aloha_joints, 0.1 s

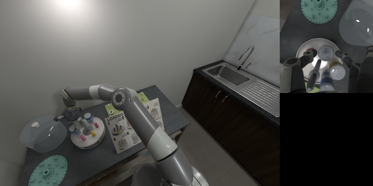R joints -30 70 50 57 -51 77 -7, 431 628 162, -26 21 -94, 62 78 0, 59, tips 0 -42 176, 30 124 158, 0 40 178, -30 123 158. Torso joints 853. Base. Camera 22 156 906, 71 -1 -70, -2 -100 0
[-0.531, 1.221, 0.868, 1.002, -0.887, 1.336, -0.128, 0.38, 0.000, -0.042, 0.176, 0.030, 0.124, 0.158, 0.000, 0.040, 0.178, -0.030, 0.123, 0.158, 0.853, 0.000, 0.000, 0.000]

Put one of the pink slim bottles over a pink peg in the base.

[-0.511, 1.159, 0.869, 1.023, -0.866, 1.364, -0.099, 0.39, 0.000, -0.043, 0.176, 0.030, 0.124, 0.157, 0.000, 0.040, 0.178, -0.030, 0.125, 0.157, 0.853, 0.000, 0.000, 0.000]
